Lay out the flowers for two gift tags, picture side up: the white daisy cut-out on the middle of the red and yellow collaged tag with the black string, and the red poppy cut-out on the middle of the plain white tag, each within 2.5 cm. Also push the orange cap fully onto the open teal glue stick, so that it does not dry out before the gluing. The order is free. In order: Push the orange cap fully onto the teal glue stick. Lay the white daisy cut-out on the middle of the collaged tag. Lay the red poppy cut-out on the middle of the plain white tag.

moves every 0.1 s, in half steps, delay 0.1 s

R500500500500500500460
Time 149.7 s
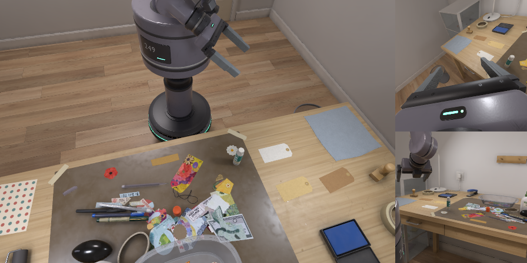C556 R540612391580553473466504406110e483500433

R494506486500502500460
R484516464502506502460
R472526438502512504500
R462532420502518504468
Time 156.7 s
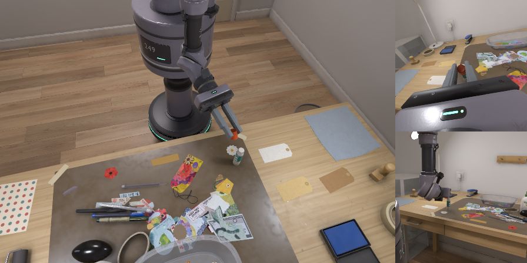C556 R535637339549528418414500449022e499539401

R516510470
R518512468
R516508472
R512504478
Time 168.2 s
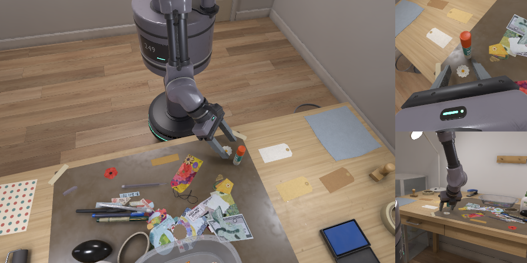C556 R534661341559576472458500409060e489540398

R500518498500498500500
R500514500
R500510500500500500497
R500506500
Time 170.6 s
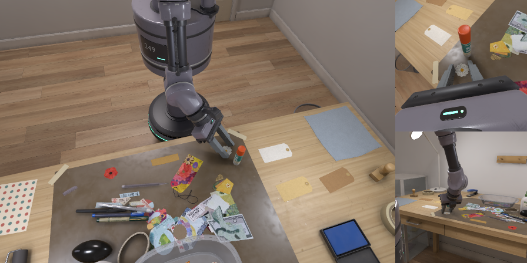C556 R533662339559576471456500410039e487540398

R460468472500532500500
R458478468500536500500
R456488470500538500500
R454492470498538500500
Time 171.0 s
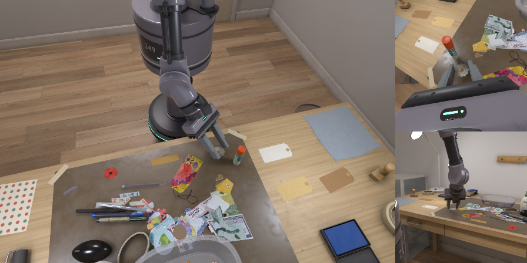C556 R524656333551575458436501424039e485534401

R454498470498536500500
R454500468498536500500
R454502470498538502500
R454506470498538502500
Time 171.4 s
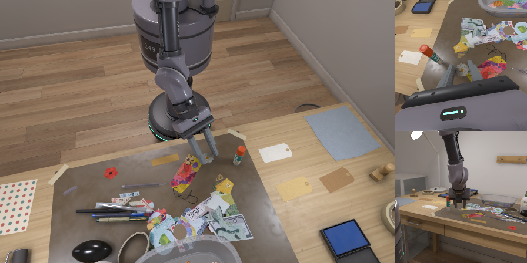C556 R515655328540575447419501441039e485534401

R452512470500538502500
R450520470500536500500
R454528472498530500500
R466528478498518502500
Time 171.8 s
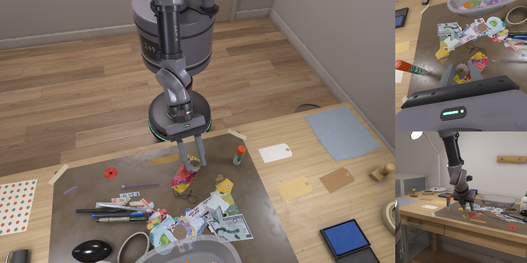C556 R505658321524575438406501465039e485536400

R480526488
R490516494
R496508498
hold
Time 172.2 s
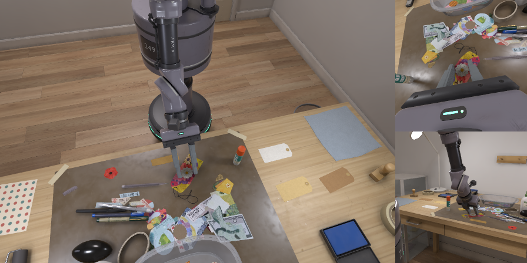C556 R499663318518574436404500473039e484541397

hold
hold
R500500500500500500521
hold
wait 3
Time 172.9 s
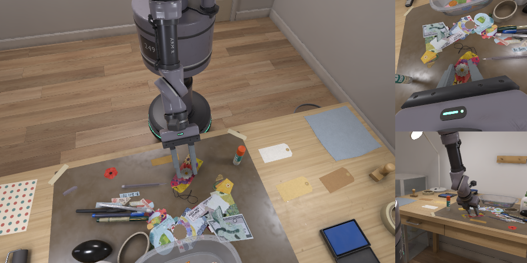C556 R499663318518574436404500473048e484541397

hold
R492490500500502500500
R474474500500504500500
R450466500500508500500
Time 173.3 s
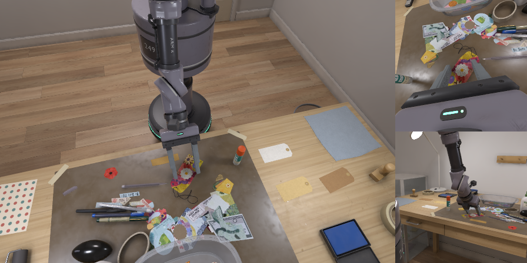C556 R499663318518574435404500474060e484541398

R422468498500512500500
R404476496500516500500
R396488498500518500500
R394494498500518500500
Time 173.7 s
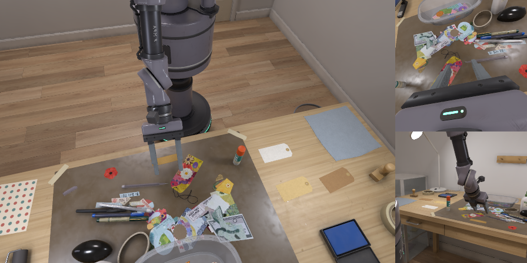C556 R480656318511574434401500484060e473535400

R392498498500520500500
R394502498498520502500
R398506498498518502500
R406510498500514502500
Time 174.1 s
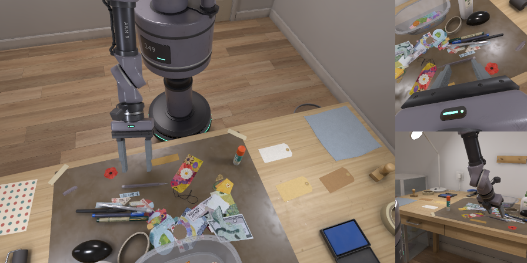C556 R457656317502574432400500497060e461536401

R422516498500512502500
R442518500500510500500
R462518500500506500500
R478514500500504502500
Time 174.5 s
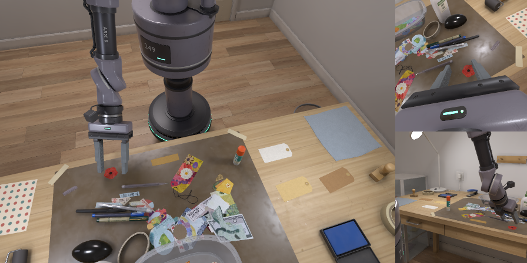C556 R442658317497574432400501505060e455539401

R490508500
hold
hold
hold
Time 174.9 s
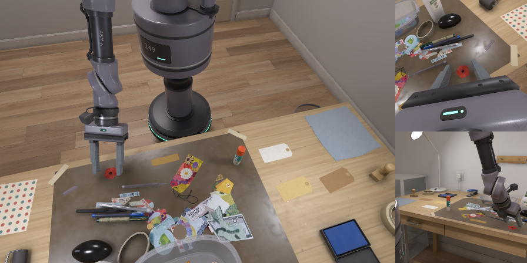C556 R439660317496574432400500506060e454541401

hold
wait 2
R500508500500500500497
R502516500
R502518500
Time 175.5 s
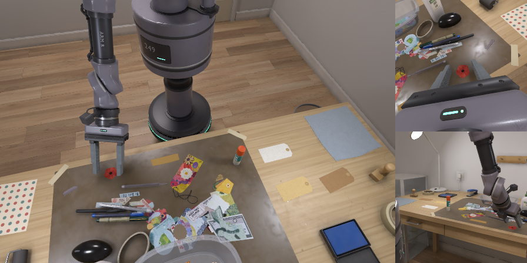C556 R439662317495574433400500506060e454542400

R502514500
R500508500
R500506500
R500506500
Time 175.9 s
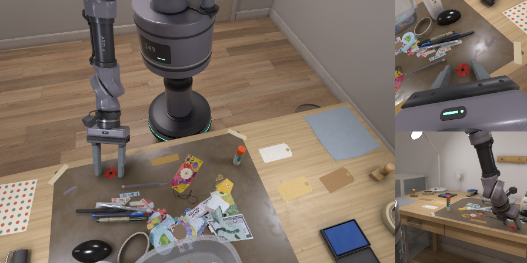C556 R439664317496573432400500506057e454544400

R500506500500500500497
hold
R500506500502500500497
hold
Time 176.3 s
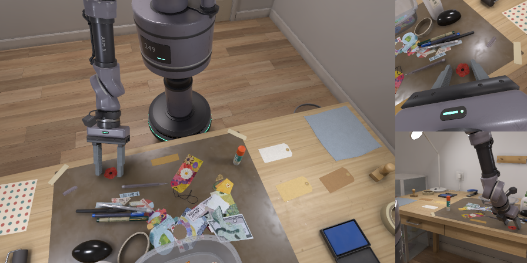C556 R440664317496573432400500506053e454544400

R500506498502500500497
hold
R500506498500500500497
hold
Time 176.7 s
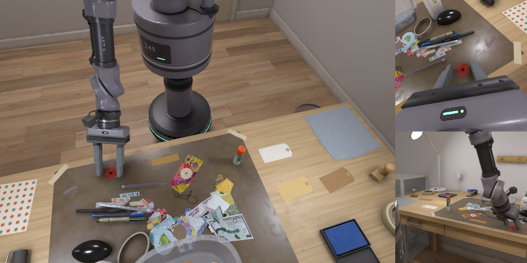C556 R440664317496573432400500506049e454544400

R500506500500500500497
hold
R500506498502500500497
hold
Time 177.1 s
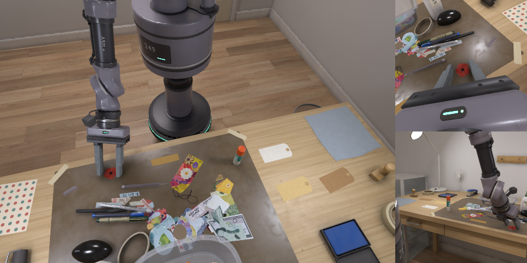C556 R439664317496573432400500506044e454544400

R500506498500500500497
hold
R500506498500500500497
hold
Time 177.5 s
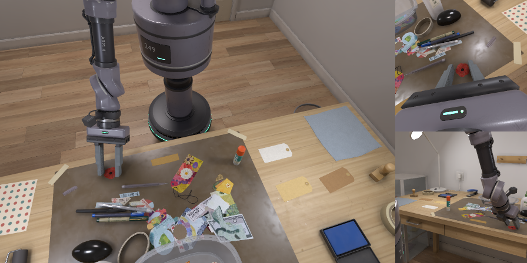C556 R439664317496573432400500506040e454544400

R500506498502500500497
hold
hold
hold
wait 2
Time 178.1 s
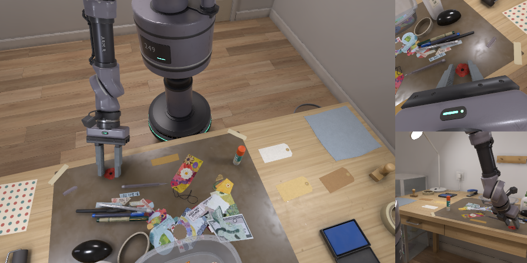C556 R439664317496573432400500506039e454544400

R512490504
R526472510
R548462520500496500500
R568466534500492500500
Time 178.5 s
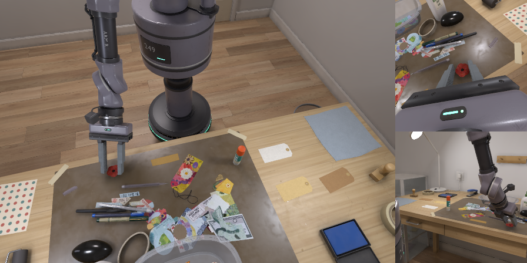C556 R445659319496574432400500505039e458538401

R582478544500488500500
R588490550500484498500
R590498554500482498500
R592502556500480500500
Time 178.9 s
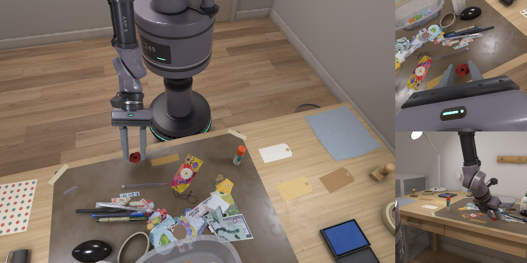C556 R464656330503573432400500495039e466531403

R594502556500478500500
R592502556500478498500
R592500554500478498500
R594500554500478498500
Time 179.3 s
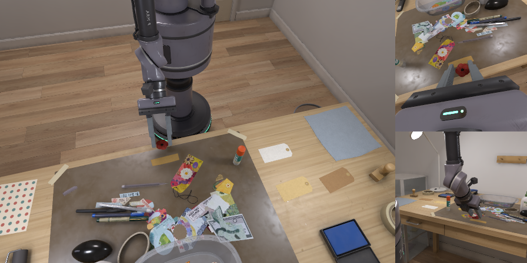C556 R481656341512573433402499482039e473528404

R596502548502476498500
R600502540502476498500
R604502528500476498500
R606500514500476498500
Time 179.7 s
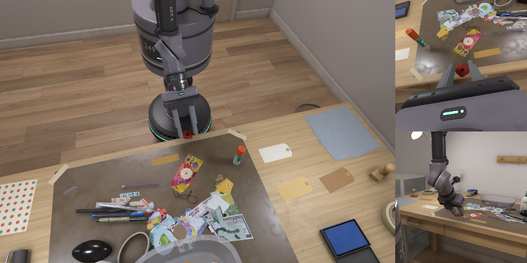C556 R502656350523573436406500466039e484527405

R606500498500478498500
R606500486500478498500
R606500480500478498500
R604500476500478498500
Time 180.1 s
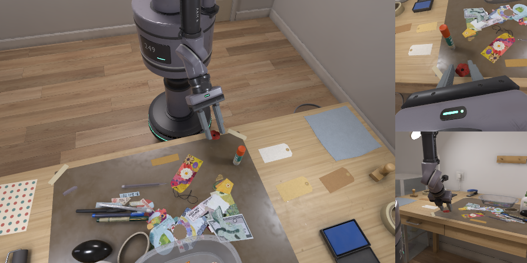C556 R528656349535573441414500449039e499528407

R604500476500478500500
R604500476500480500500
R604498476500482498500
R602500474500482498500
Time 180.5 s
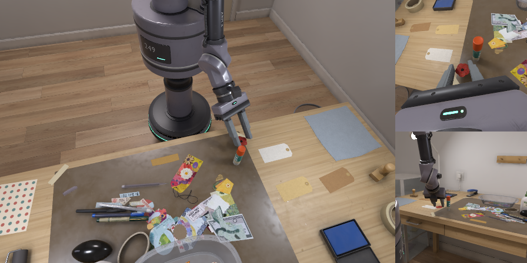C556 R548656344542573446421500439039e507531408

R598506476500486498500
R594512480500490498500
R578520486
R560528492
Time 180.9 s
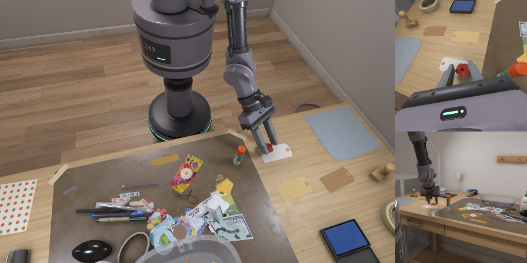C556 R571658339547573450427500432039e518540408

R540530498
R522526500
R510514500498500500500
R504506500
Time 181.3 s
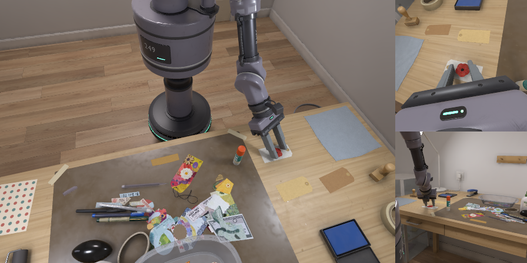C556 R577664339547573450427500432039e522546408

hold
hold
hold
R500500500500500500520
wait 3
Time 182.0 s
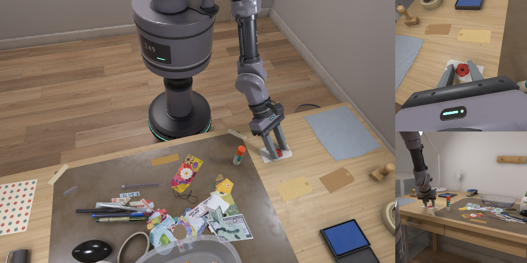C556 R577664339547573450427500432039e522546408

hold
hold
R498490502
R494470508
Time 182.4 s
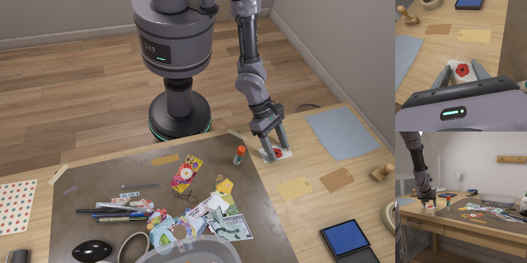C556 R577663339547573450427500432059e522545408

R484452516
R474440526
R468438534
R468444534
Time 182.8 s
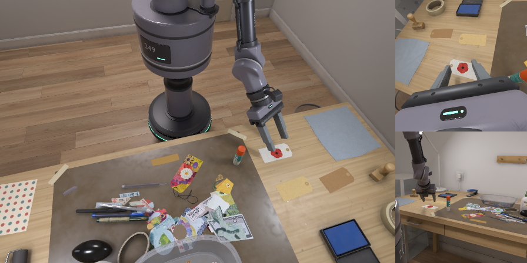C556 R571651344547572450427500432059e518532413

R474456530
R480466524
R486478516
hold
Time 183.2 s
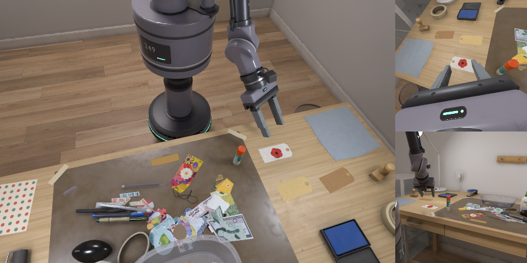C556 R566643350547573450427500432059e514524417

hold
R500500500
hold
R500500500
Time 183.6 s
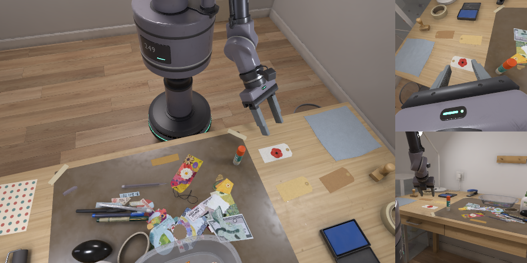C556 R566642350547573450427500432059e514523417

hold
hold
hold
hold
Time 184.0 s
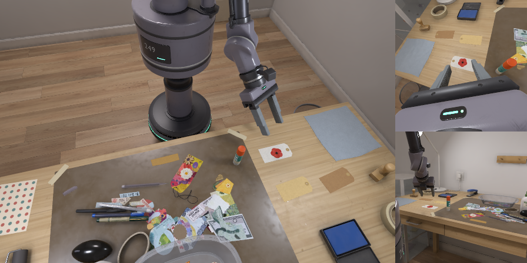C556 R566643350547573450427500432059e514523417

hold
hold
hold
hold
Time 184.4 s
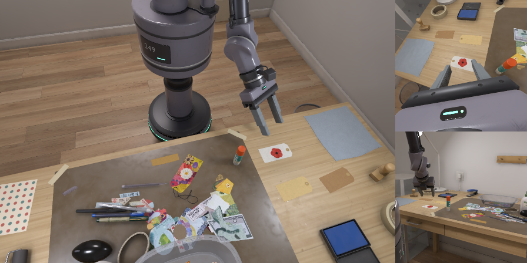C556 R566643350547573450427500432059e514523417

done
